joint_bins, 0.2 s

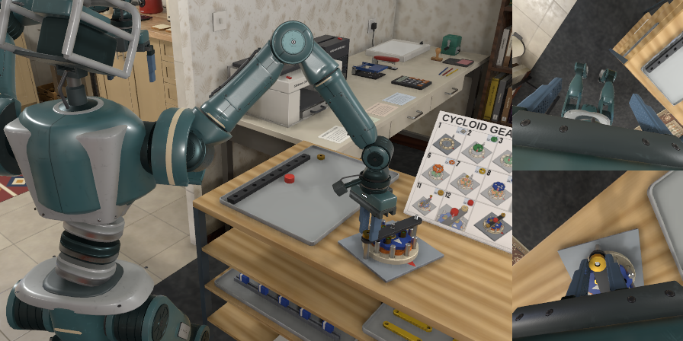R joints -28 144 -74 104 29 38 132, 140 -626 88, 0 0 -100, 79 62 0, 26. L joints 137 19 -96 93 -45 97 -106, 351 27 372, 0 0 -100, 0 -100 0, 110. Torso joints 358. Base. Camera -868 -559 780, 86 17 -47, 19 -98 -1

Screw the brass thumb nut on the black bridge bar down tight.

128 128 128 128 128 128 128 95 128 128 128 128 128 128 128 255 128 128 128 128
